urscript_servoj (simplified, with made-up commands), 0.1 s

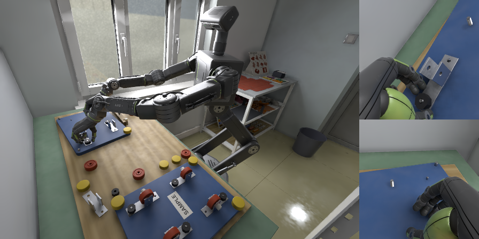R joints 64 2 -49 38 50 -44 33, 709 8 49, 3 49 -87, 100 -1 2, 27, tips 15 26 125, 21 67 125, 4 68 125, -12 67 121, -28 70 109. L joints 79 32 -91 64 57 -52 50, 673 225 46, 0 0 -100, -100 -10 0, 32, tips 16 -23 124, 24 -70 126, 6 -70 126, -10 -41 63, -22 -40 56. Torso joints 341. Base. Camera 364 882 565, -16 -84 -52, -99 14 8
right: servoj([1.1157, 0.0356, -0.8579, 0.6604, 0.8758, -0.7618, 0.5828])
right: rq_move(184)
right: set_thumb([0.015, 0.026, 0.125])
right: set_index([0.021, 0.067, 0.125])
right: set_middle([0.004, 0.068, 0.125])
right: set_ring([-0.012, 0.067, 0.121])
right: set_little([-0.028, 0.070, 0.109])
left: servoj([1.3793, 0.5507, -1.5914, 1.1094, 0.9882, -0.9139, 0.8724])
left: rq_move(169)
left: set_thumb([0.016, -0.023, 0.124])
left: set_index([0.024, -0.070, 0.126])
left: set_middle([0.006, -0.070, 0.126])
left: set_ring([-0.010, -0.041, 0.063])
left: set_little([-0.022, -0.040, 0.056])
set_torso([0.341])
set_base([0.000, 0.000, 0.0000])

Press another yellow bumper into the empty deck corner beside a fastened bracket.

right: servoj([1.1089, 0.0183, -0.8460, 0.6022, 0.9152, -0.7474, 0.5304])
right: rq_move(185)
right: set_middle([0.004, 0.067, 0.125])
right: set_ring([-0.016, 0.087, 0.125])
left: servoj([1.4048, 0.5576, -1.5960, 1.1172, 1.0120, -0.9290, 0.8599])
left: rq_move(172)
left: set_ring([-0.010, -0.041, 0.065])
left: set_little([-0.022, -0.040, 0.058])
